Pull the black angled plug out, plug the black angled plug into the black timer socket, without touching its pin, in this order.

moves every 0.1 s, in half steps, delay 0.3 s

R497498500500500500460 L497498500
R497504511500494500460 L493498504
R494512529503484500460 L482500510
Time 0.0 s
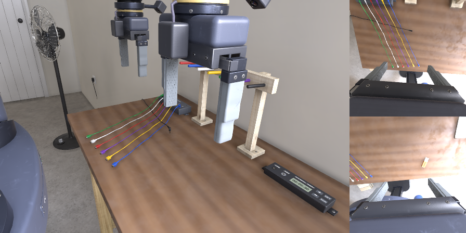C526 R508535320500600500553500415110e458449265 L474539398500600500552500415110e401450396

R491524556503474500500 L469500520
R488532580503466500460 L459498529
R488538594503462500460 L453498534
R487540600504460499460 L448500535
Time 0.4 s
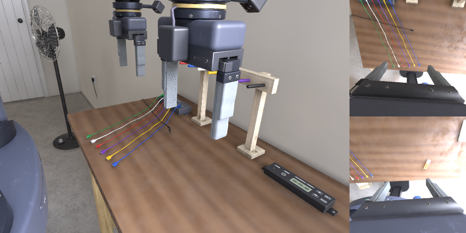C526 R507538325499600501561501421084e462449269 L471539400500600500553500415110e399450397

R486540598506460500460 L450500534
R486538596506460500470 L451498533
R486540596504458499500 L459498526
R486540596506460497500 L472498517
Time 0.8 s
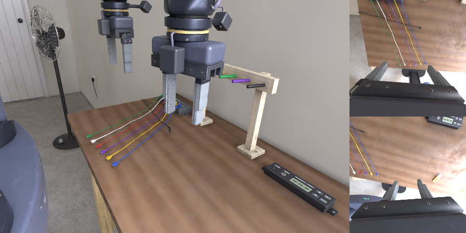C526 R505546345499600503580503440037e472452282 L461539408500600500552500415110e390449398

R488540597506460497500 L484498509
R488538594506462497500
R488538594506460497500
R488540597506460497500
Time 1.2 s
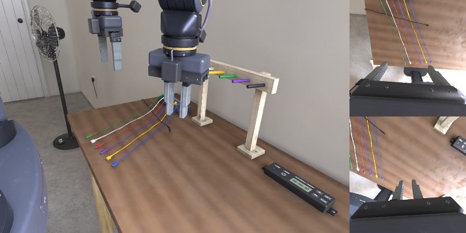C526 R502555365498600505594504466021e481458298 L455539412500600500552500415110e385448398

R489540593506462497500
R488540594506460497500
R488544594506460497500
R491548589506460497500
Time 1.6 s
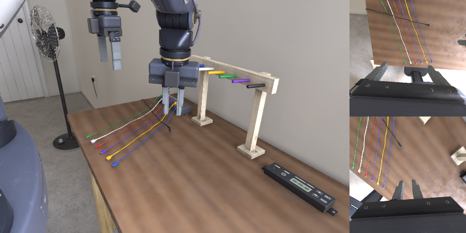C526 R500563385497600508600503493021e486467313 L455539412500600500552500415110e385448398

R494558578506460497500
R498562561507462496500
R501558540506468495500
R503542521504476496500
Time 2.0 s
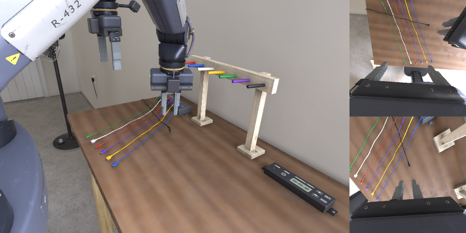C526 R498574404496599510597502522021e489481328 L455539412500600500552500415110e385448398

R502522509503486497500
hold
hold
hold
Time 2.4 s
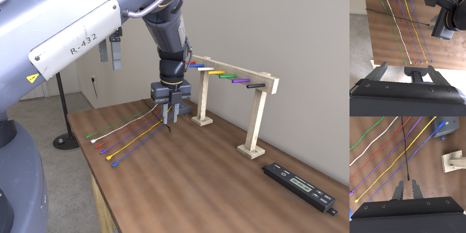C526 R499583410496599512592499540021e491489334 L455539412500600500552500415110e385448398

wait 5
R499498496 L499498496
R499496496
hold
L497498497
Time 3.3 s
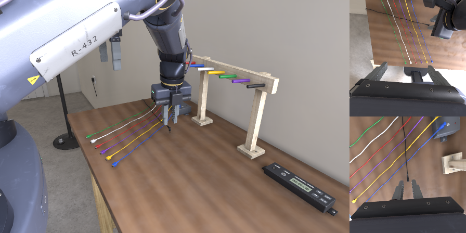C526 R498583410496599512592498540021e491489334 L455539412500600500552500415110e385448398

hold
hold
R499506499
R500516500500498500500
R501524501
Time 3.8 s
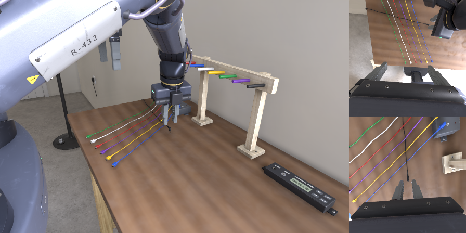C526 R499583410496599512592498540021e491488334 L455539412500600500552500415110e385448398

R500526503
R499522501500500500500
R497514500
R500506500
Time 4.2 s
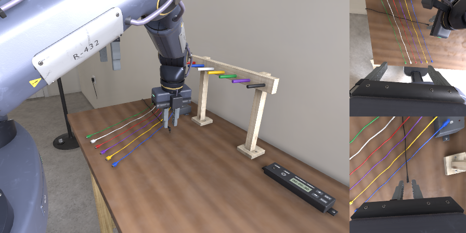C526 R499587411496599512591499541021e491491335 L455539412500600500552500415110e385448398

hold
R500498497
hold
R500498497500500500478
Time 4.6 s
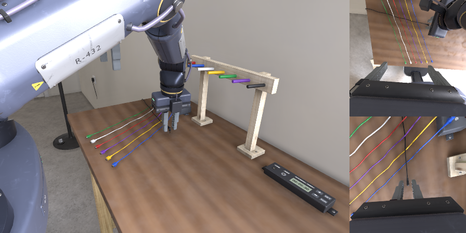C526 R499590411496599512591499541021e491493336 L455539412500600500552500415110e385448398

hold
hold
hold
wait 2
R500494497501500499500
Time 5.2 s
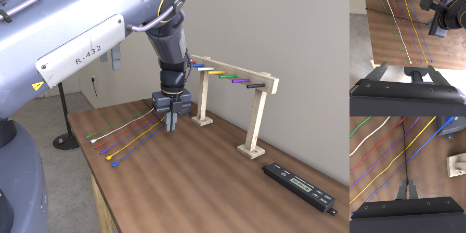C526 R499590411496599512591499541006e492493336 L455539412500600500552500415110e385448398

R502490496503498497500
R510484491506498492500
R521482487509498486500
R532482482511496482500
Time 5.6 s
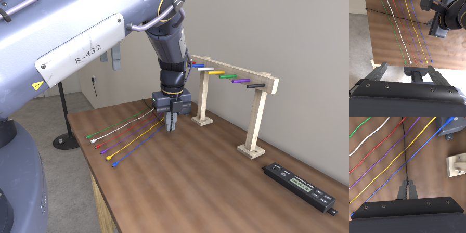C526 R499589411497599513591498541005e492492335 L455539412500600500552500415110e385448398

R542484475511494482500
R554488468511494482500
R560490462511492482500
R559490455510492481500
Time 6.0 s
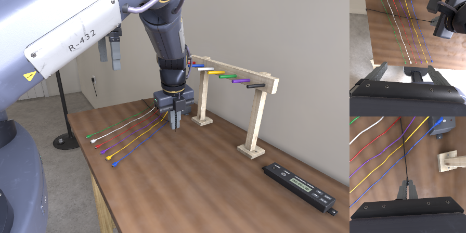C526 R505586407507598520589485543005e491485331 L455539412500600500552500415110e385448398

R560488447510492481500
R562490434505494485500
R565492423501496489500
R570492410496498490500
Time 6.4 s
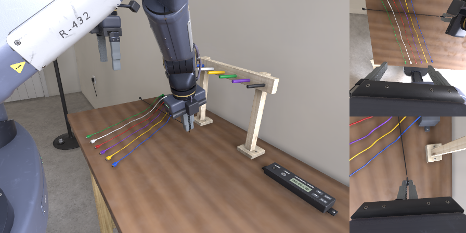C526 R515583402517594530583470547005e493480323 L455539412500600500553500415110e384448398

R566488414496496493500
R545488436499492496500
R543490440499492496500
R543490440500492497500
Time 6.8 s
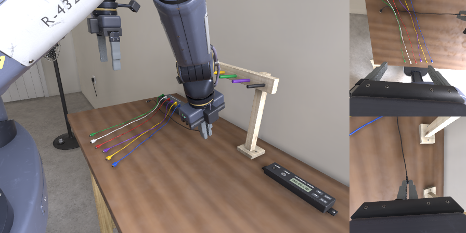C526 R528582386522592531579464550005e496476311 L456539411500600500552500415110e385448397

R545490436500492497500
R546490437500492497500
R547490439497492500500
R553490445494492508500
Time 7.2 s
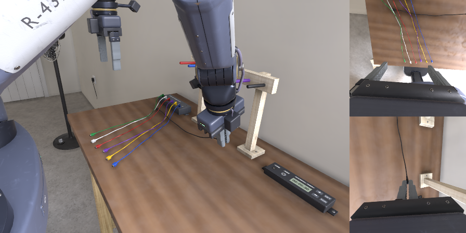C526 R537580374522592532575463554005e500476299 L455539412500600500552500415110e385448398

R555492453489494515500
R557496468486494520500
R556500485486494520500
R551504497486494520500
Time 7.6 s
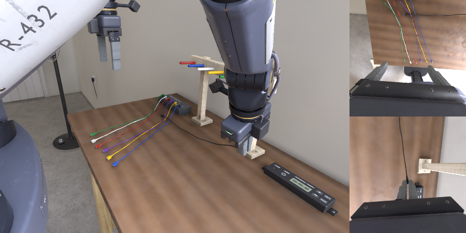C526 R548578363516594529574469560005e505481288 L455539412500600500552500415110e385448398

R542504502488496519500
R532504506489496521500
R524506506489496521500
R515506505491498516500
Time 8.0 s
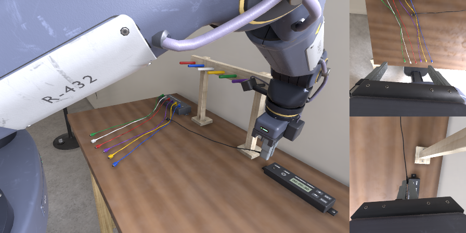C526 R559579361500598520575486565005e512493293 L455539412500600500552500415110e384448398

R508504503491500511500
R501500501496500504500
hold
hold
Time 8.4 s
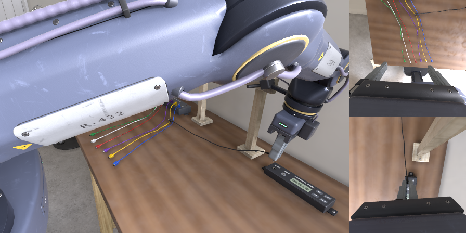C526 R563580362488598514574500567005e514503302 L455539412500600500552500415110e384448398

hold
hold
hold
hold
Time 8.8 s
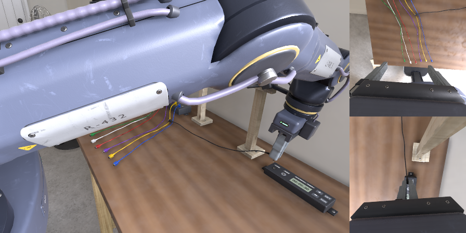C526 R563580362488598513574500567005e514504303 L455539412500600500552500415110e384448398

hold
hold
R497498500
hold
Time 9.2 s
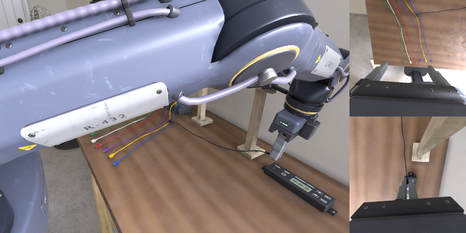C526 R563580362488598513574500567005e514504303 L455539412500600500552500415110e384448398

hold
hold
R503506497505500506500
R506512495512500511500
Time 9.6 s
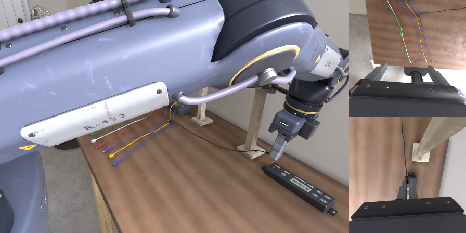C526 R563580362488598513574500567005e514504303 L455539412500600500552500415110e384448398

R507514493513500512500
R504508496512500511500
R500502497508500506500
hold
